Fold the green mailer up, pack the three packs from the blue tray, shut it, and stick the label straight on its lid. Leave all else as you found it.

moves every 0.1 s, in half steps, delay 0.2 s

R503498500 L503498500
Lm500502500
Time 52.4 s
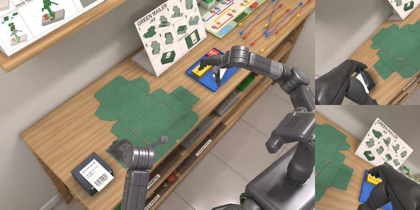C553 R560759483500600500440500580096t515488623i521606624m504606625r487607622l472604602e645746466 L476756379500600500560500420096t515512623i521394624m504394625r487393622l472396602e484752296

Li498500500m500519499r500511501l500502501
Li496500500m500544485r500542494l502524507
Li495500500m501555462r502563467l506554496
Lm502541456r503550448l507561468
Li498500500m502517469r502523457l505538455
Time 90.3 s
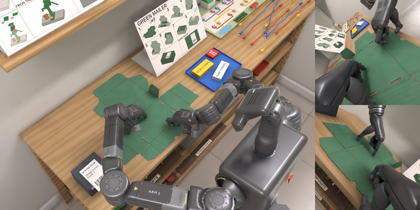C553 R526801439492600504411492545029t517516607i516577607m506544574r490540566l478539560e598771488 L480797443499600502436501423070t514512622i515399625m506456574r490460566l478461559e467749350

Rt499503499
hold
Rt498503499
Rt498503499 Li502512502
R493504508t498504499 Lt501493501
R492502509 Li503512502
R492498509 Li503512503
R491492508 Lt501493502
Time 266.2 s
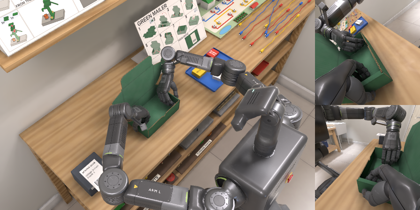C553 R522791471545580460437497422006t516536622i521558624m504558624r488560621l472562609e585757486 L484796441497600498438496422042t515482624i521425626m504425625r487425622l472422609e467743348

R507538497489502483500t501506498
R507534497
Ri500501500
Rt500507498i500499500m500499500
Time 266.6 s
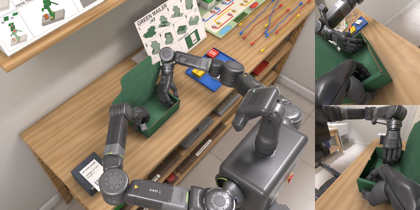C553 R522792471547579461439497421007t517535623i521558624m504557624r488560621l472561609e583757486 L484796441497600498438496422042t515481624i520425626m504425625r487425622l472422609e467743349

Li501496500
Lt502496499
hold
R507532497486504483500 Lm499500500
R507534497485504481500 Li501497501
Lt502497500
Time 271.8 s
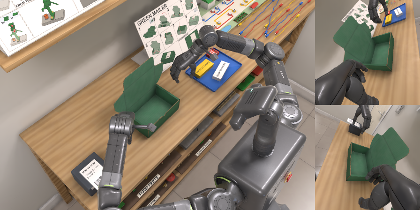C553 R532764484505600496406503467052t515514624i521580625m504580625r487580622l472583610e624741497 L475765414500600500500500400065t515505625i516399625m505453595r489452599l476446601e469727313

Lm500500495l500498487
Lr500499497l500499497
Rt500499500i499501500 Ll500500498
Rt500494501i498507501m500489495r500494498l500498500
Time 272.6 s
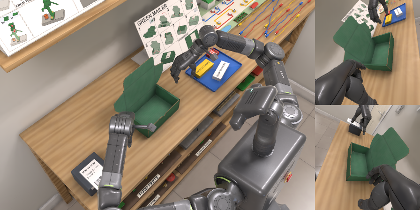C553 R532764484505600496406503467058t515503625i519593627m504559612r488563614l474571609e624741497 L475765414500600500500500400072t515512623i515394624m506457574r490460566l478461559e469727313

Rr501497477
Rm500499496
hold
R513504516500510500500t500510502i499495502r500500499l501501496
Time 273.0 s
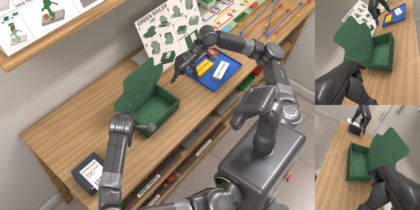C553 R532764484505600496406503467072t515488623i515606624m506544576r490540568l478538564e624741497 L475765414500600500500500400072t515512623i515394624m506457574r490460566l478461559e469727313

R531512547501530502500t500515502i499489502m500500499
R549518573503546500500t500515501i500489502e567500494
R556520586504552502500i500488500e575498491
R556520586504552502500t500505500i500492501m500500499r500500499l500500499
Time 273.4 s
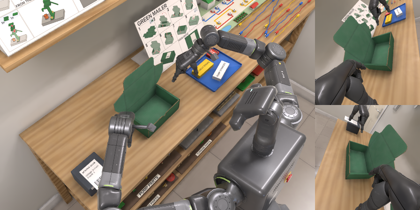C553 R536766492504600496402503483053t515502625i515596626m506544574r490540566l479539560e632741497 L475765414500600500500500400072t515512623i515394624m506457574r490460566l478461559e469727313

R555522584504554502500t500500499i500501500m501500500r500501500l500500499
R554522582503554500500i500499500r500501500l500499500
R554522582503554500500t501510500i501491500m500500499r500500499l500500499
R554522585506554501500t500500501i500502499m499500500r500499500l500500501
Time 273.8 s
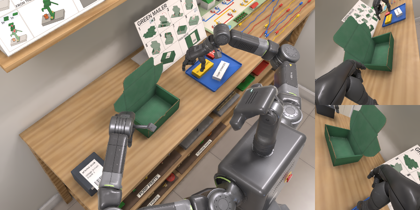C553 R546770507501600497401502514047t515505624i515591626m506544574r490540566l479539559e644742494 L475765414500600500500500400072t515512623i515394624m506457574r490460566l478461559e469727313

R555522584506554501500t500499500i500503499
R549534576506552501500i500503499m500500501r500500501l500500501
R541550560503552500500
R526550538503542500500t500499500
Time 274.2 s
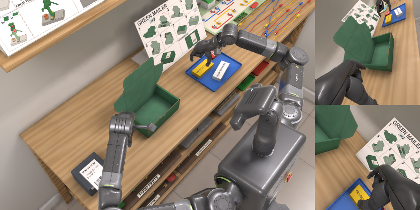C553 R556775524500600499412501548045t515507625i515590625m506544574r490540566l479539560e652743492 L475765414500600500500500400072t515512623i515394624m506457574r490460566l478461559e469727313

R511528517503522500500
hold
R500498497
hold
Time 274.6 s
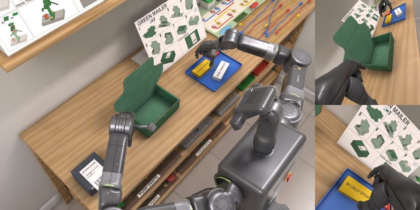C553 R561783531500600500426500567046t515505624i515589625m506544574r490540566l478539560e654745491 L475765414500600500500500400072t515512623i515394624m506457574r490460566l478461559e469727313

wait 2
R499496498
hold
R497496497500502500500
R500496497
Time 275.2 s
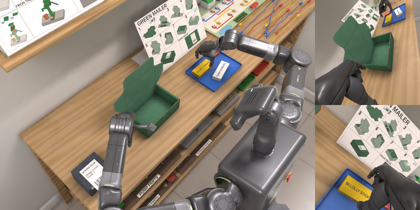C553 R560783531500600500426500567046t515505624i515589625m506544574r490540566l478539560e654745491 L475765414500600500500500400072t515512623i515394624m506457574r490460566l478461559e469727313

hold
hold
R502524493e506498498
R504550492
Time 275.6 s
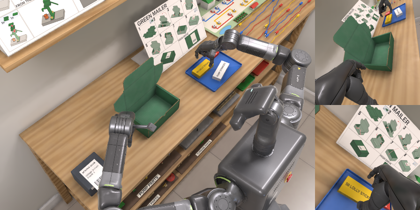C553 R560783531500600500426500568046t515505624i515589625m506544574r490540566l478539560e653745491 L475765414500600500500500400072t515512623i515394624m506457574r490460566l478461559e469727313

R504558492
R502548496
R502530499
R502518499
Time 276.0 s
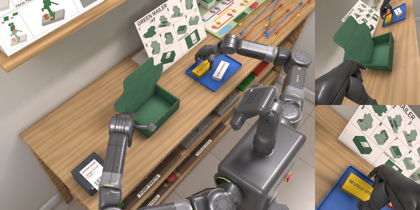C553 R561792530500600500426500568046t515505624i515589625m506544574r490540566l478539560e655746491 L475765414500600500500500400072t515512623i515394624m506457574r490460566l478461559e469727313

hold
hold
hold
Rt500504500i500494500
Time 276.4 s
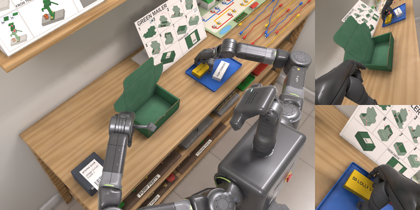C553 R561795530500600500426500568046t515505624i515589625m506544574r490540566l478539560e655746490 L475765414500600500500500400072t515512623i515394624m506457574r490460566l478461559e469727313

hold
Rt500504500i500494500
Rt500504500i500494500
Ri500495500
Rt500503500i500495500
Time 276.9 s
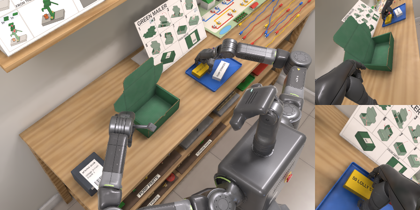C553 R561795530500600500426500568037t515510625i515581625m506544574r490540566l478539560e655746490 L475765414500600500500500400072t515512623i515394624m506457574r490460566l478461559e469727313

Rt500503500i500495500
R500498497t500504500i500495500
Rt500501500i500499500
Rt500505500i500495500m500500499r500500499l501500499
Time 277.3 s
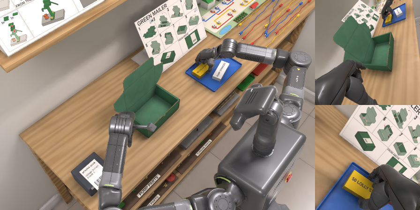C553 R561795530500600500426500568033t515512625i515577625m506544574r490540566l478539560e655746490 L475765414500600500500500400072t515512623i515394624m506457574r490460566l478461559e469727313

Rt501510499i501491499m500500497r500500497l501500497
Rt501512499i501489499
Rt501513498i501488498m500500497r500500497l501500497
Ri501487498m500500497r500500497l501500497
Rm500500497r500500497
Rm500500497r500500497l500500498
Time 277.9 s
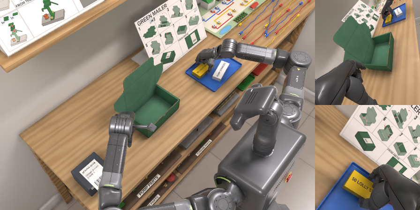C553 R561795530500600500426500568031t515514624i515575625m506544570r490540562l479539556e655746490 L475765414500600500500500400072t515512623i515394624m506457574r490460566l478461559e469727313

Rm500500497r500500497l500500498
hold
Rm500500497r500501498l500501498
R502490499
R500450497500498500500
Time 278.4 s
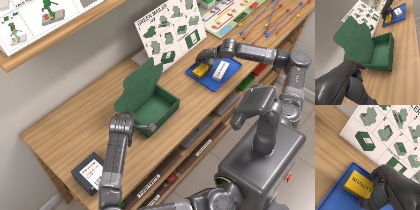C553 R561795530500600500426500568031t515514624i515575625m506544566r491540559l479539553e655746490 L475765414500600500500500400072t515512623i515394624m506457574r490460566l478461559e469727313

R496406495t500513499m500501498r499501499l500501499
R482386478
R465400457500498500500
R443434430500496500500r500501499l500501499
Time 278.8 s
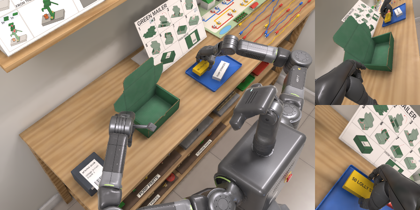C553 R560784529499600500426499567031t515514624i515575625m506544564r490541557l479541552e654744491 L475765414500600500500500400072t515512623i515394624m506457574r490460566l478461559e469727313

R429466413e445488518
R422490404500496500500e433488519
R421494402
R422498404
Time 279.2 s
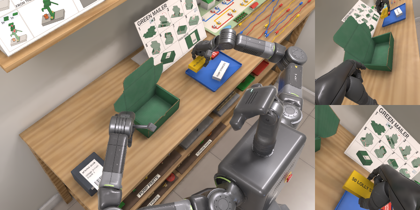C553 R547773514499600500424499565031t515514624i515575625m506545563r490542556l478542551e643741494 L475765414500600500500500400072t515512623i515394624m506457574r490460566l478461559e469727313

R422498404500498500500
R420498408
R422496414e403494504
R425494417e399488497
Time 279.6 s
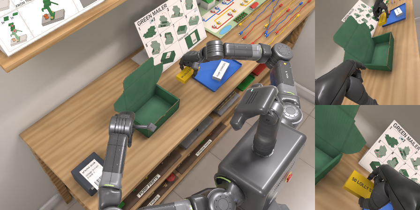C553 R531773495500600500423499564031t515514624i515575625m506545563r490542556l478542551e626741497 L475765414500600500500500400072t515512623i515394624m506457574r490460566l478461559e469727313

R426494418e400488491
R425494417e398492485
R426496418e397492478
R426496418e398492472
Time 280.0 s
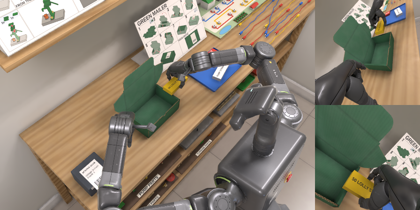C553 R518772481500600500423499564031t515514624i515575625m506545563r490542556l478542551e607739496 L475765414500600500500500400072t515512623i515394624m506457574r490460566l478461559e469726313

R427498420e403492466
R430506423
R439512431
R462512456
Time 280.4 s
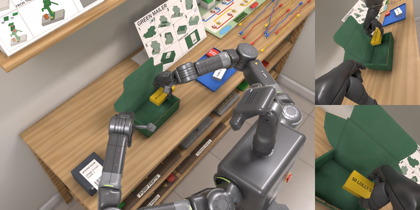C553 R503772466500600500423500564031t515514624i515575625m506545563r490542556l478542551e588738489 L475765414500600500500500400072t515512623i515394624m506457574r490460566l478461559e469726313

hold
hold
hold
hold
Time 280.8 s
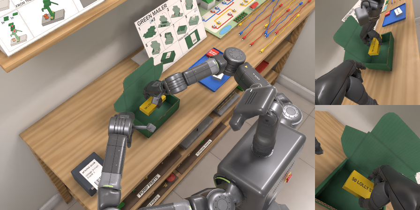C553 R496775458500600500423500564031t515514624i515575625m506545563r490542556l478542551e581739486 L475765414500600500500500400072t515512623i515394624m506457574r490460566l478461559e469726313

hold
R503498500
R504498502
hold
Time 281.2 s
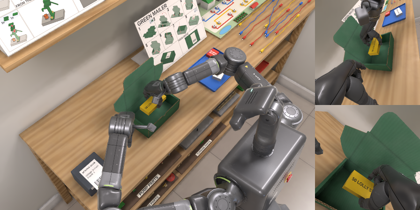C553 R497774458500600500423500564031t515514624i515575625m506545563r490542556l478542551e582739486 L475765414500600500500500400072t515512623i515394624m506457574r490460566l478461559e469726313

hold
hold
R504530499
R504562499
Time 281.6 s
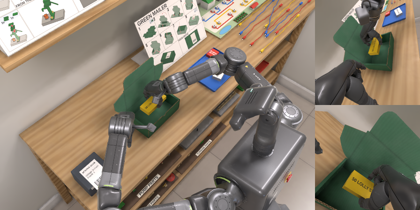C553 R497775459500600500423500564031t515514624i515575625m506545563r490542556l478542551e582739486 L475765414500600500500500400072t515512623i515394624m506457574r490460566l478461559e469726313

R504586499e505542503
R503580500
R503562500
R503540500
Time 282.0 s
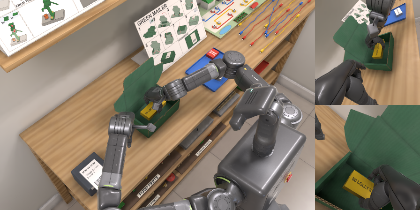C553 R497789458500600500423500564031t515514624i515575625m506545563r490542556l478542551e583746487 L475765414500600500500500400072t515512623i515394624m506457574r490460566l478461559e469727313

R503522500
R503512500
R503504500
hold
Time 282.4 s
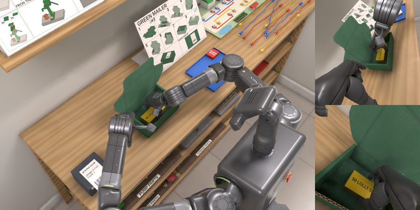C553 R497795458500600500423500564031t515514624i515575625m506545563r490542556l478542551e583749487 L475765414500600500500500400072t515512623i515394624m506457574r490460566l478461559e469727313

hold
R503498500t501509499i501490498r500501500
Rt500503500i500497500
Rt500499500i500501500r500499500
Rt500499500i500501500r500499500
Rt500498500i500502500
Rt500498500i500502500
Rt500495500i500507500m500500502r500500501l500499501
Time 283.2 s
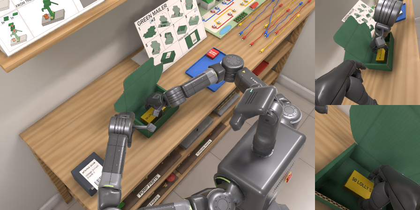C553 R497795459500600500423500564035t515511624i515578626m506545563r490542556l478542551e583750487 L475765414500600500500500400072t515512623i515394624m506457574r490460566l478461559e469727313

Rt500496500m500499506r500498503l501497503
Rt500499500m500500506r500499506l500499504
Rm500500506r500499504l500499503
R503490500i500501500m500500505r500500503l500500505
R504456499m500499504r500500502
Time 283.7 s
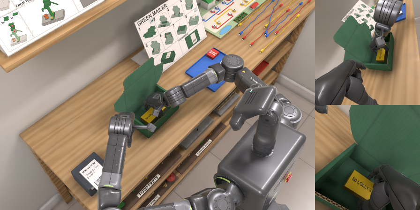C553 R497795459500600500423500564041t515508624i515584626m506544569r490540561l478540554e583750487 L475765414500600500500500400072t515512623i515394624m506457574r490460566l478461559e469727313

R506416498m500499503r500500502l501500504
R513394500r500500502e503442503
R523398510m500500501r500500502
R546428532r500500502
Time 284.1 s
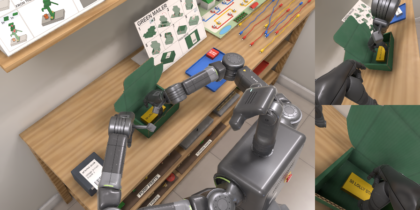C553 R497785458499600500423499564040t515509624i515585626m506543574r490540563l479539559e583743487 L475765414500600500500500400072t515512623i515394624m506457574r490460566l478461559e469726313

R571464553
R592490572500496500500
R603498579500494500500e624506539
R605500582500492500500e633506531
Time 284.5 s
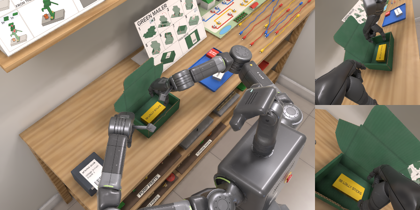C553 R507773465499600500423499564040t515509624i515585626m506543574r490540565l479539559e596739493 L475765414500600500500500400072t515512623i515394624m506457574r490460566l478461559e469726313

R605502579499492498500e637506520
R605504582499492498500e638510509
R604502583500492500500e637510497
R602502582500494500500e631508487
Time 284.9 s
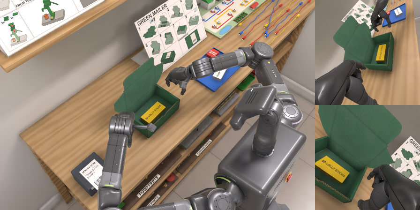C553 R530774483499600500420500560040t515509624i515585626m506543574r490540566l479539559e623741497 L475765414500600500500500400072t515512623i515394624m506457574r490460566l478461559e469726313

R604502581500494500500e625504476
R604502581500492500500e620500467
R605502582500492500500
R601500580500492500500
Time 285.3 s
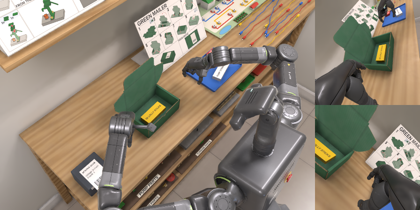C553 R550775499499600500417499556040t515509624i515585626m506543574r490540566l479539559e648742493 L475765414500600500500500400072t515512623i515394624m506457574r490460566l478461559e469727313

R603502579502492499500
R604504581502492499500
R601506580500492500500
R589528569500492500500
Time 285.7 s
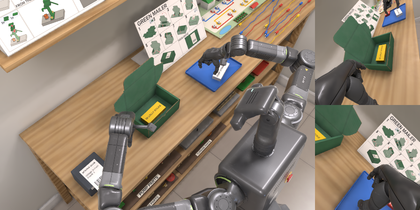C553 R570776515499600501414499551040t515509624i515585626m506543574r490540566l479539559e666742484 L475765414500600500500500400072t515512623i515394624m506457574r490460566l478461559e469727313

R570546554500494500500
R542540530502496499500
R517516512
hold
